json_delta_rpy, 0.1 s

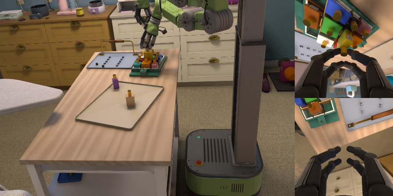R 483 -402 205, 0 0 -100, 94 -34 -1, 14, tips 18 -15 146, 18 15 147, -18 15 146, -18 -15 146. L 441 -110 137, 42 18 -89, -40 92 0, 11, tips 18 13 146, 18 -14 146, -18 -6 143, -18 6 142. Base. Camera 136 1559 768, 17 -85 -49, -99 -14 -9

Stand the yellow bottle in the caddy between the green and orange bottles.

{"left": {"position": {"x": 0.4, "y": 0.9, "z": -5.0}, "rotation": {"roll": 0.0, "pitch": 0.0, "yaw": 0.5}, "grip": 0.00}}
